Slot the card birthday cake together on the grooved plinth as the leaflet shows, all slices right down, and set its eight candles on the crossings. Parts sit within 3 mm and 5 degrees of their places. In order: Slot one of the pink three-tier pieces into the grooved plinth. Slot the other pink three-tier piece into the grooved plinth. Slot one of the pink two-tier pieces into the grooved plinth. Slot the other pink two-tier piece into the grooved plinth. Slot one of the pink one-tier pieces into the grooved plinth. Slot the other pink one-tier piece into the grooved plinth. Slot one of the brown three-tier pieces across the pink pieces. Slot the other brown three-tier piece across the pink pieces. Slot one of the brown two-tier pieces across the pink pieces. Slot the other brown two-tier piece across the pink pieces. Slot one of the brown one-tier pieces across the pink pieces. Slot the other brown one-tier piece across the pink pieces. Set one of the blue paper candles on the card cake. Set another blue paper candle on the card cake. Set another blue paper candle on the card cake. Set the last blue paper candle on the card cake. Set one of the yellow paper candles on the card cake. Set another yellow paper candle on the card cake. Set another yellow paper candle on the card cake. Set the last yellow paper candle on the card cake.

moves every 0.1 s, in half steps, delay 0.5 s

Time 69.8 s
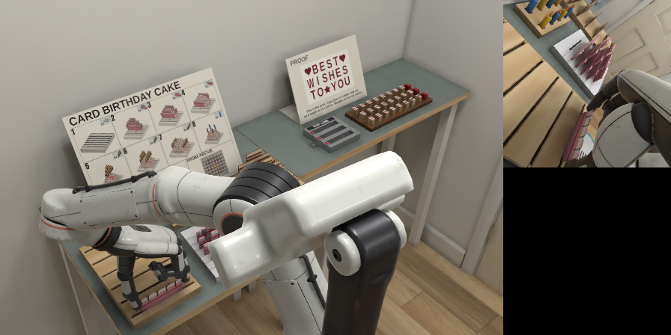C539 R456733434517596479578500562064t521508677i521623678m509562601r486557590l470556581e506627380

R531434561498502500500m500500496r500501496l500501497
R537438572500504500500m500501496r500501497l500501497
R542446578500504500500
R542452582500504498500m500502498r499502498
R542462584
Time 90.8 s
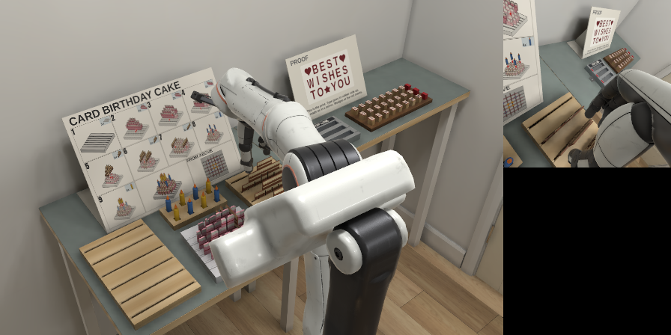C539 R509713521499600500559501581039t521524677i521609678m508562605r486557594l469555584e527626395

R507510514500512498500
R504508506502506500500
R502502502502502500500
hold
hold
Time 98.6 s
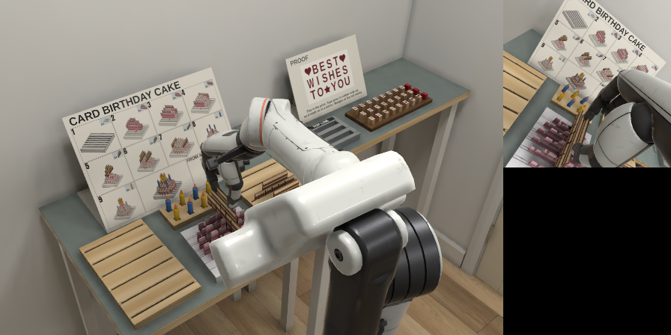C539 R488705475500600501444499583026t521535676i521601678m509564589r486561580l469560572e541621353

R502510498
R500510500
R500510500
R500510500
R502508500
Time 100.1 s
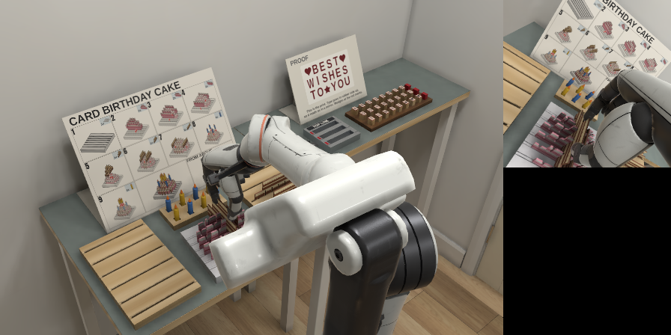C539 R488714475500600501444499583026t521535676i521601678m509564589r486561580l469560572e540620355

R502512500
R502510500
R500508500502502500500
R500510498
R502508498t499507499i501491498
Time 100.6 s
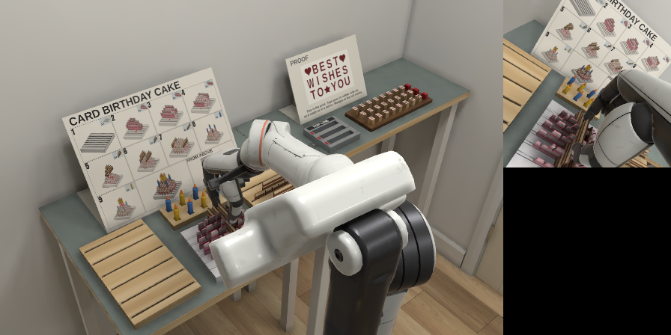C539 R488717475500600501444499583026t521535676i521601678m509564589r486561580l469560572e540620356

R502508500
R502508500
hold
R500502500
hold
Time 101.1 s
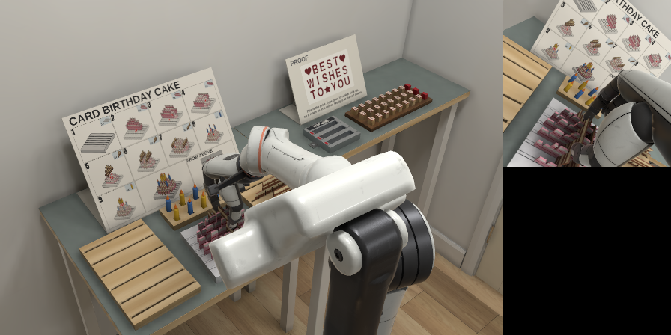C539 R489720475500600502445499584026t521535676i521601678m509564589r486561580l469560572e540620357

hold
hold
Rt500504499i501496499
Rt501500500i500499500
Rt500499500i500501500
Rt500498500i500501500
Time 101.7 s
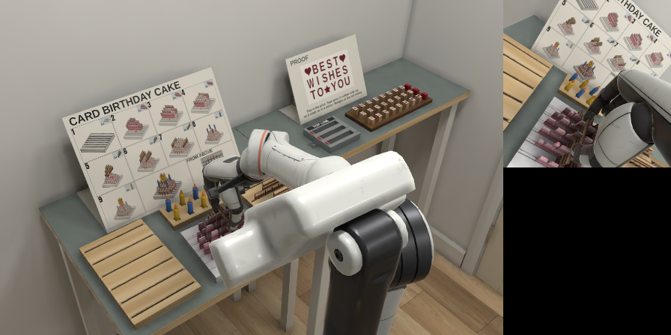C539 R488721475500600502445499584027t520534677i521600678m509564589r486561580l469560572e540620357

Rt500498500i500502500
Rt500497500i500503500
hold
Rt500497500m500499503r500499502l500499502
R502490500m500499508r500500505l499500504
R502474500m500499508r500498505l500498505
R504462504500502500500t501499500m500500509r501495506l502497508
R508460510498510500500m500499508r500497506l502496505
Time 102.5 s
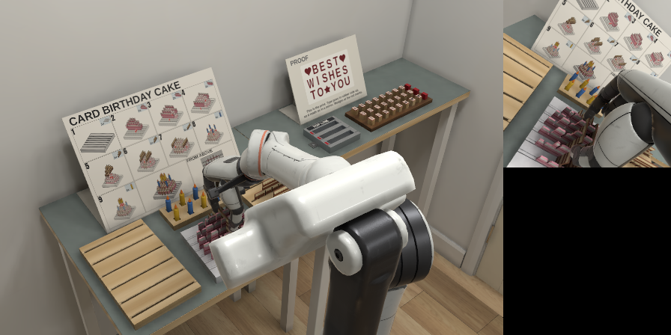C539 R489721475500600502445499583033t520530677i521604678m509564589r486561580l469560572e540620357

R515466521498520500500t501494500i500506500m500499507r500498505l501499503
R521478531500528500500t500489500i500511500m500500503l500500503
R524490537500534500500t500484500i500515500m500500502r500500503
R526496539500536498500t500485500i500515500
R526496541500536498500r500501502l501499501
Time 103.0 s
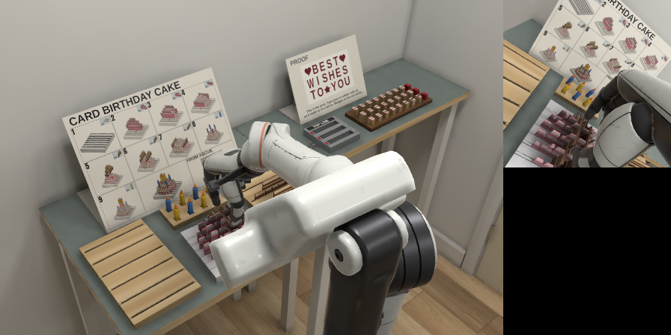C539 R489715476500600501448499585034t521528677i521605678m509563601r486556588l469556581e540620355

R526498539500536498500r500501502
R526500539502536498500i500501500
R526502539502536498500
R526502541502536498500
R526502541500536496500
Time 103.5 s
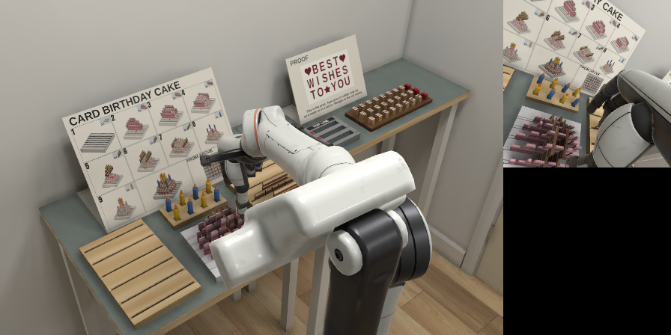C539 R496711486499600500476500597062t521509677i521624678m509562605r486557592l469556584e539620360

R526502539500536496500
R526504539502536498500
R526506539502536498500
R528508539500536498500
R526510539500536498500
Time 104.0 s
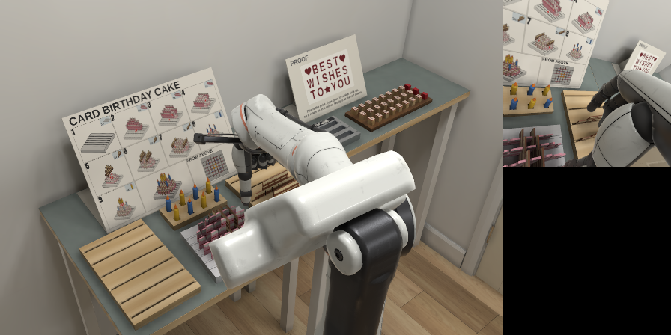C539 R503711497500600500509500600064t521508677i521625678m509562605r486557594l470555585e536620369

R526510539500536498500
R526512539500536498500
R528516539500536498500
R526518537500534498500
R524520535500534498500
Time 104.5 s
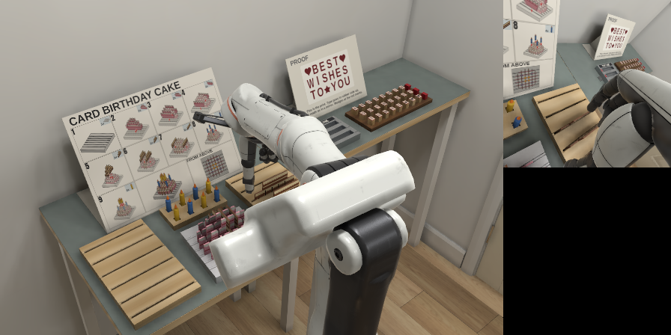C539 R510713507500600500542501591064t521508677i521625678m509562605r486557594l470555585e532622381

R521522531500530498500
R519526527500526498500
R515526519502518498500
R508524510502510498500
R504516504
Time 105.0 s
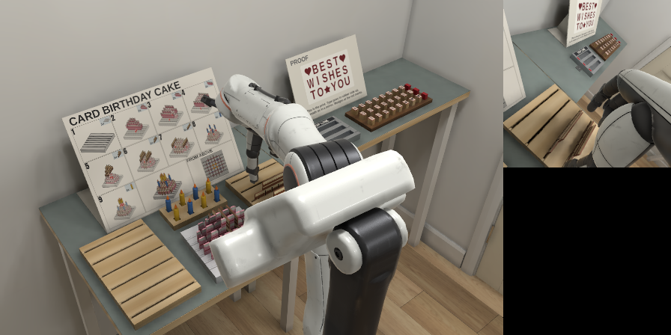C539 R517717518500600499570501572064t521508677i521625678m509562605r486557594l470555585e528626396

R502506500500502500500
hold
R500498498
hold
R500504498
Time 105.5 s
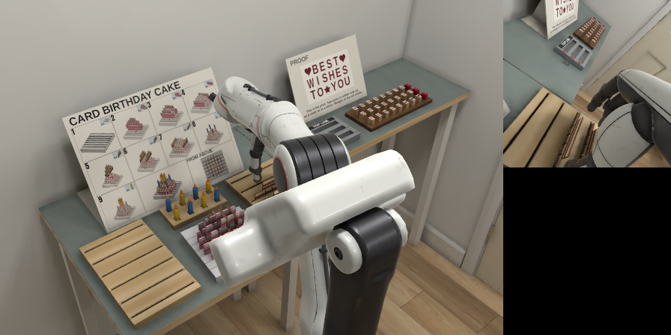C539 R520724523501600499580500560064t521508677i521625678m509562605r486557594l470555585e525630404

R500512498502498502500
R500522496
R500526496
R500524498502500500500
R500516500
R502510498
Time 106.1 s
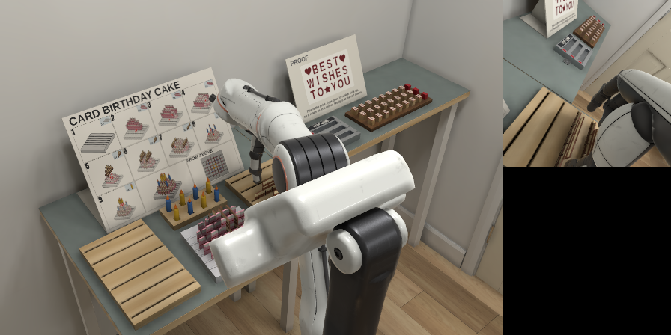C539 R520726523500600499580500560064t521508677i521625678m509562605r486557594l470555585e525631404

hold
hold
hold
Rt500506500i500494500
hold
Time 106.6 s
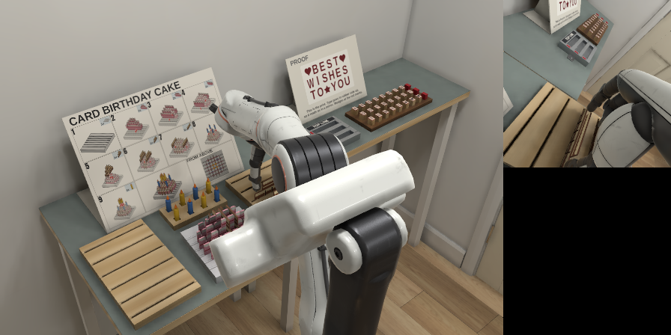C539 R520731523500600500579500561064t521508677i521625678m509562605r486557594l470555585e525631405

Ri500494500
Rt500504500i500494500
Rt500504500i500495500
Rt500504500i500495500
Rt500502500i500498500
Rt500506500i500494500m500500497r500500497l500501498
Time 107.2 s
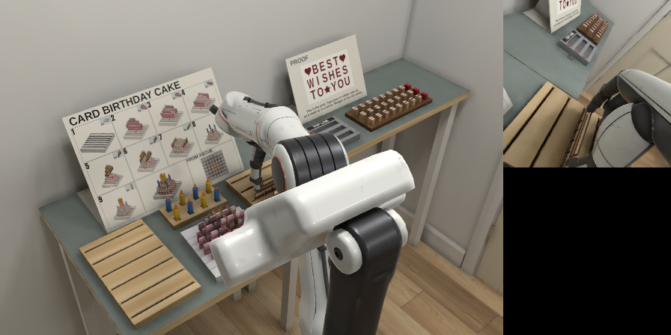C539 R520731523500600500579500561057t521513677i521620678m509562605r486557594l470555585e525631405

Rt501509500i501491500m500499495r500500496l501501496
Rr500500496
R500490498t501510500i501491500m500500495r500500496l501501496
R500478498t500510499m500500495r500500496l501501496
R500464496r500500496
R500456494500496500500m500500496r500501496l500501497
R495450486500488500500t500509500i500490499m500500496r500501496l500501497
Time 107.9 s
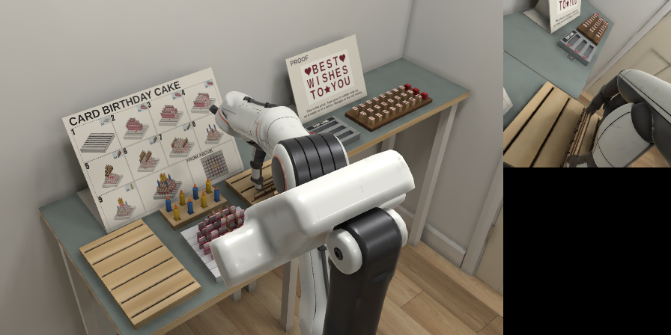C539 R520731523500600501579500561052t521515677i521615678m509562601r486557591l470556582e525631405

R489448476500476500500
R485454469500468500500m500501496r499501497l500501497
R482462465500466500500
R482470463498464502500m500502498r499502498
R482476465500464502500
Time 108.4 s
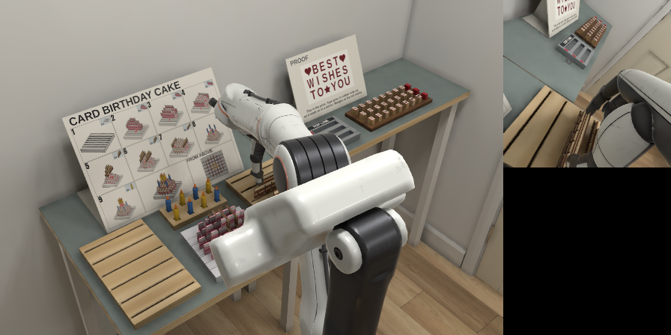C539 R519724522500600501578500563051t521516676i522616678m509562595r486558585l470558576e526629401

R484478465500464502500
R482482463500464502500m500501499r500502498
R484482465500464502500
R484486465500464500500
R484488465498464502500
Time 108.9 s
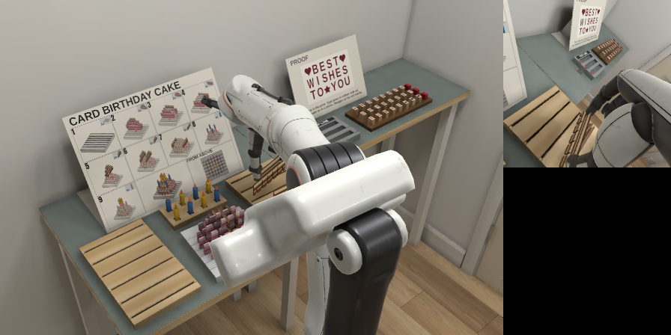C539 R515713514500600500555500583052t521515677i521615678m509563590r486559581l469559573e531623386

R482488465498464502500
R482490465498464502500
R482492463498462502500
R484492465500464502500
R484492465500464502500
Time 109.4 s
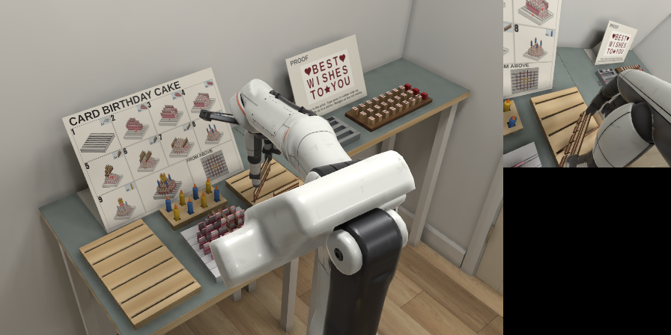C539 R510709504501600500524500597053t521515677i521615678m509565589r486561579l469559573e535620373

R482494465498464502500
R482498465498464502500
R482500465498464502500
R482500465498464502500
R485502471498468502500
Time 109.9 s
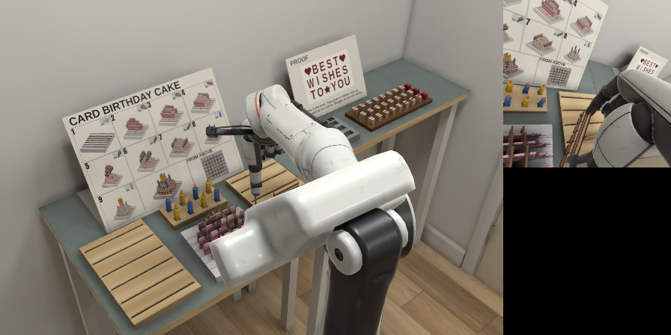C539 R505707495501600500489500599053t521515677i521615678m509565589r486561579l469559573e538620364

R487504475498474502500
R491508480498480504500
R493510486498486502500
R496510492498492502500
hold
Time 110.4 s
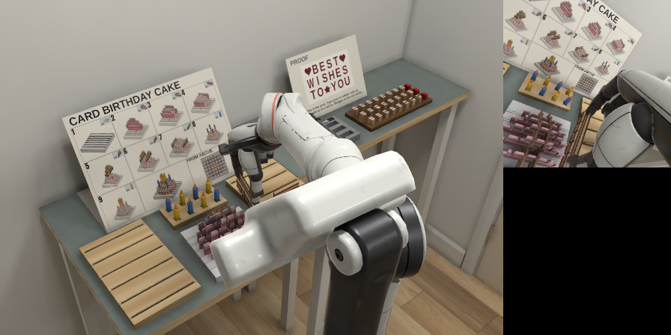C539 R500707485501600500457500590053t521515677i521615678m509565589r486561579l469559573e539620359

hold
hold
R500500500
R498502500
R496506500
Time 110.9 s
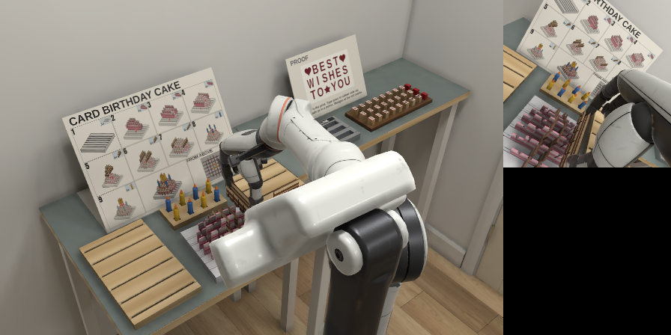C539 R498709482500600500444500583053t521515677i521615678m509565589r486561579l469559573e539620359

R498508498
R500510498
R500508500
R500510500
R500510500
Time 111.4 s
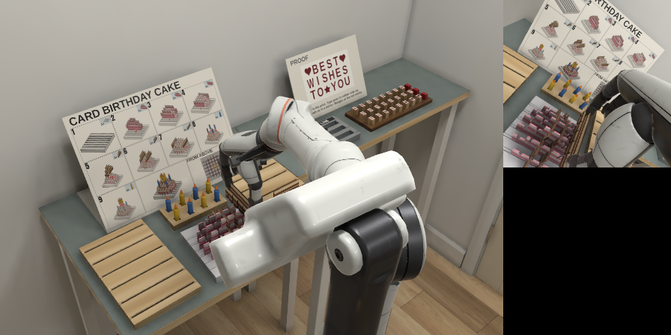C539 R497710482499600499444500583053t521515677i521615678m509565589r486561579l469559573e539620359

R500510500
R502508500
R502510498
R502510498
R500510500
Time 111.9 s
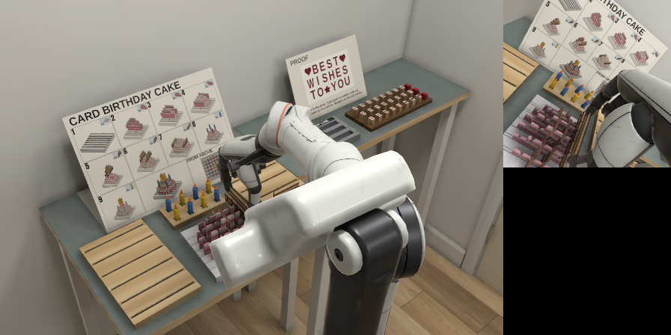C539 R497713482499600499444500583053t521515677i521615678m509565589r486561579l469559573e538620360

R500510500
R500510500
R500510500
R500510500
R500510498
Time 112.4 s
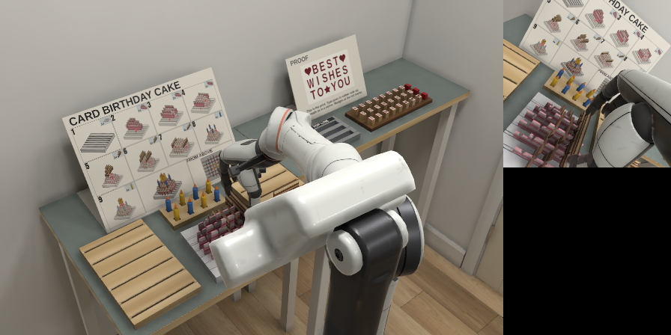C539 R497716482499600499444500583053t521515677i521615678m509565589r486561579l469559573e538620361

R502508498
R502508500
R502510500t499510499i502491499
R500510500
R500510498
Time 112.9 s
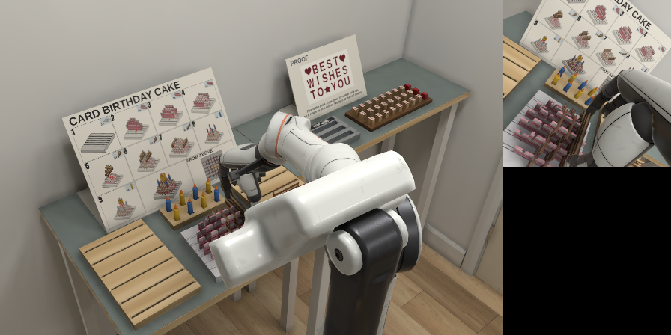C539 R497719482499600499444500583053t521515677i521615678m509565589r486561579l469559573e538620362

R500510498
R500510500
R502510500
R502510500
R500510500
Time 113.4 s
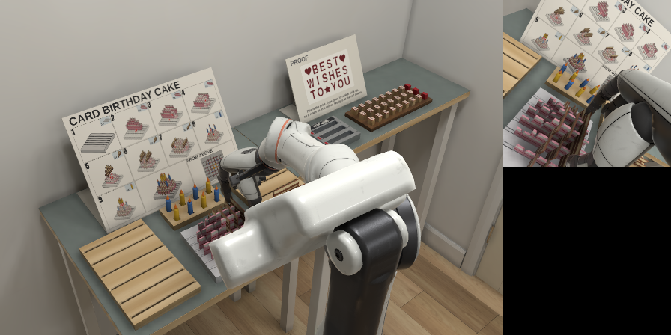C539 R497722482499600499444500583053t520516676i522615678m509565589r486561579l469559573e538620363

R500510500t501509500i500491500
R502510498
R502510498
R500508500
R500506500
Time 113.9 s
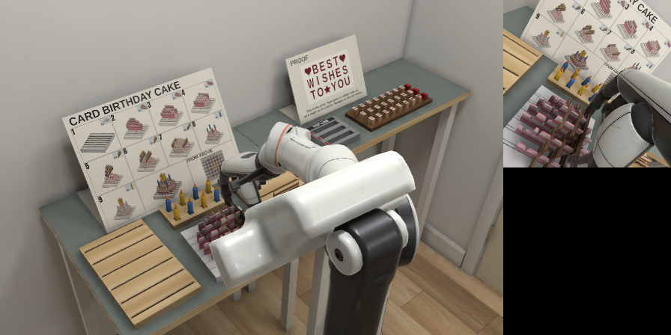C539 R497725482499600499444500583053t520516676i522615678m509565589r486561579l469559573e538620364

R500504500
hold
hold
Rt501507500i500493500
Rt500502500i500498500
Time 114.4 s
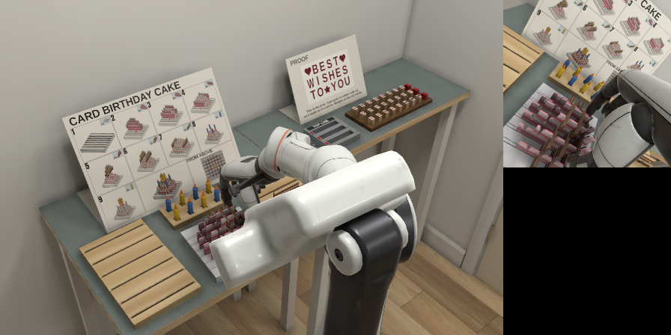C539 R497727482499600499444500583053t521516677i522615678m509565589r486561579l469559573e537620365

Rt500499500i500501500
Rt500499500i500501500
Rt500498500i500502500
Rt500498500i500502500
Rt500496500i500504500
Rt500498500i500504500m500499504r500499502l500499502
Rm500499508r500495505l501496504
Rm500499508r500497508l501497508
R502496500m500500509r500499505l501499505
R502484500m500499507r500500503l501500503
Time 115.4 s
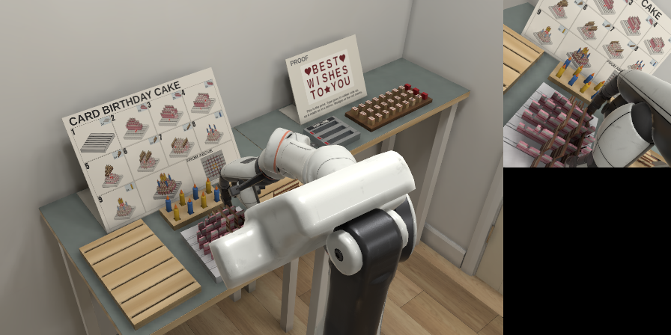C539 R497728482499600499444500583057t521513677i521618678m509565589r486561579l469559573e537620366

R502468500m500499507r500500503l500500502
R504460504500506500500l500500502
R510462510498514498500t500497500i500503500r500500503l500500503
R517472517498524496500r500500503
R521484521500532496500i500503500r500500503l501500503
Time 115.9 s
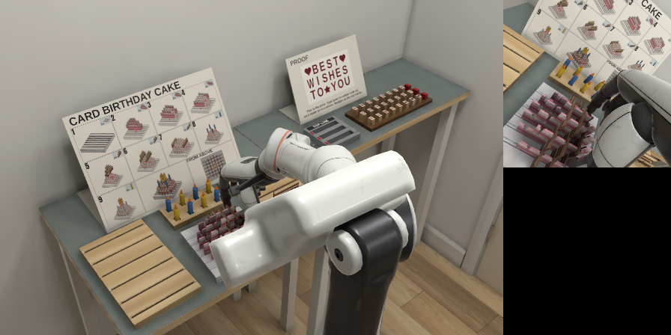C539 R497727482499600499444500583060t521511677i521621678m509563600r486558587l470556580e538620365

R521492525500534496500r500500503
R523494527500534494500
R523496525500536494500
R523498525500536494500
R523500527500536492500
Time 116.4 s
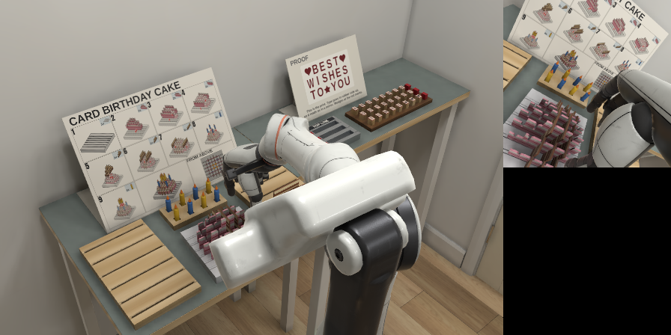C539 R500719485501600498456502590063t521509677i521624678m509562605r486557591l469555583e538620362

R523500527500536492500
R523500525500534492500
R525502527500536494500
R523504527500536494500
R523502527500536492500
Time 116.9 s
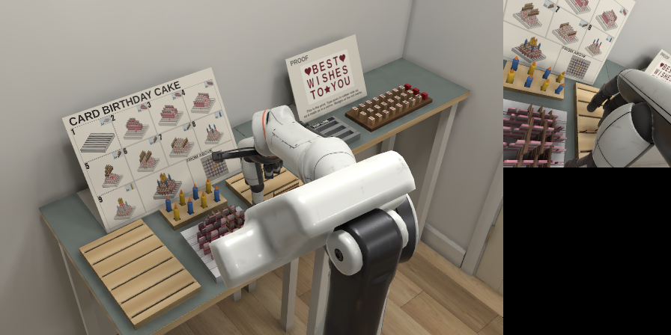C539 R507717492503600497488504599064t521508677i521625678m509562605r486557594l470555585e537620367

R523504525500536492500
R523506525500534492500
R523506525500534494500
R523506527500536494500
R525508525498536494500
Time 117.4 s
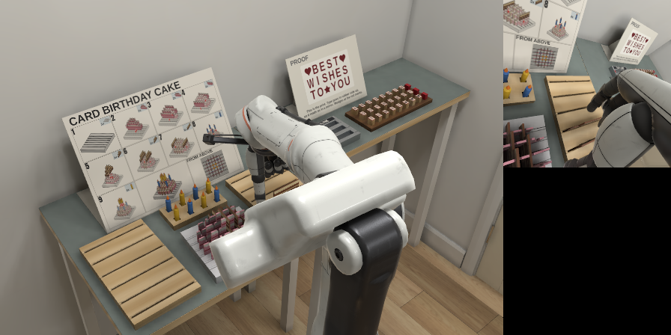C539 R513718499506600494522505597064t521508677i521625678m509562605r486557594l470555585e534621376

R523510525498534492500
R523512525498534492500
R521512523500532494500
R519512519500528496500
R515512515500522496500
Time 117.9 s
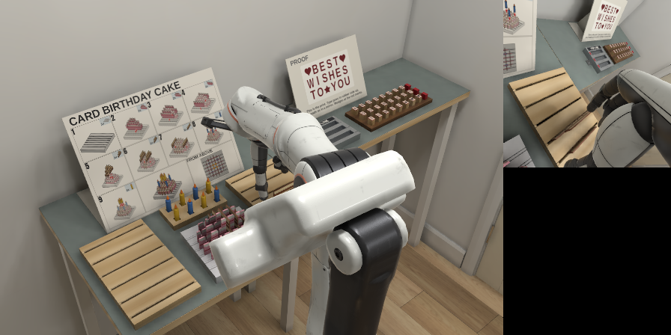C539 R519719506508599491553503585064t521508677i521625678m509562605r486557594l470555585e530624388

R510514510498514496500
R508512506498510498500
R504506502
hold
R502498498
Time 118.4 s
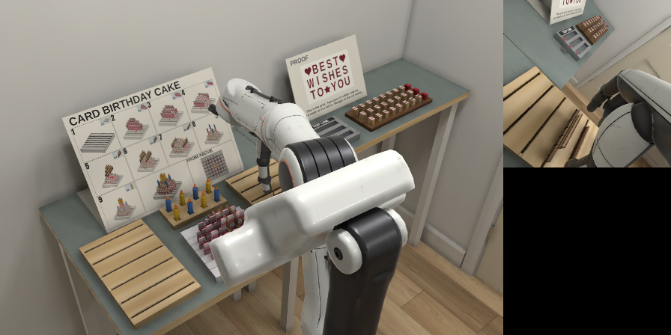C539 R525722512509599487576501565064t521508677i521625678m509562605r486557594l470555585e526629401

hold
hold
R500498498
R500504498
R498514500500500498500
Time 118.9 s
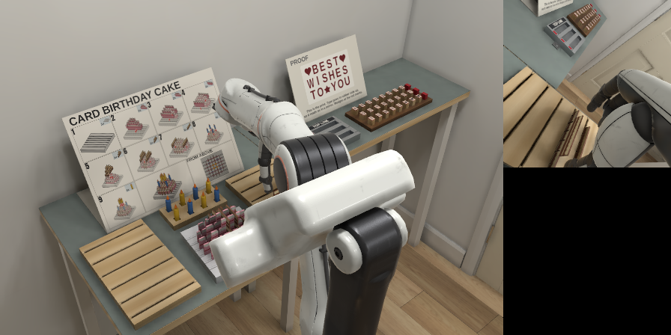C539 R527724514510598486580501560064t521508677i521625678m509562605r486557594l470555585e526630404

R498522500
R500526498
R502524498
R500518500
R500508498
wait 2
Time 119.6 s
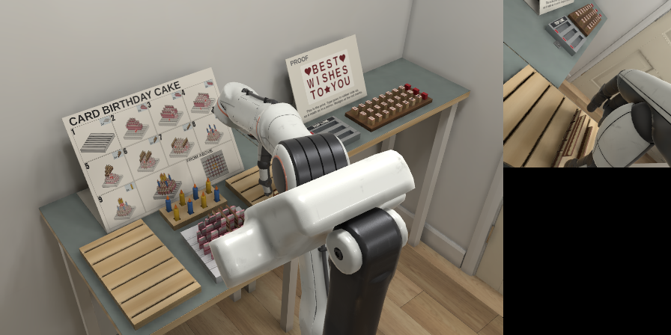C539 R526728514511598485580500560064t521508677i521625678m509562605r486557594l470555585e525631405

hold
Rt500504500i500496500
hold
Rt500504500i500496500
Rt500504500i500496500
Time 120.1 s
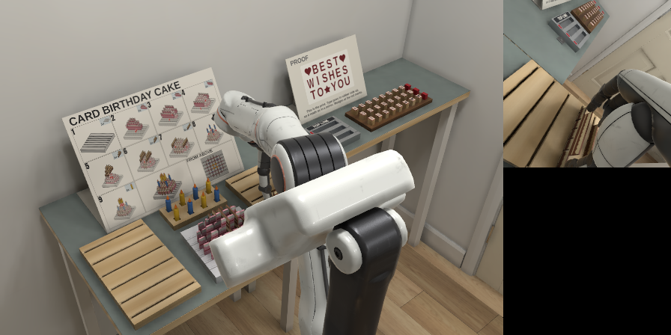C539 R526731514511598486580500560064t521508677i521625678m509562605r486557594l470555585e525631406

Rt500504500i500496500
Rt500504500i500496500
Rt500504500i500495500
Rt500499500i500500499
Rt500503500i500497500m500500499r500500499l500500499
Rt500507500i500493500m500500495r500500496l500500496
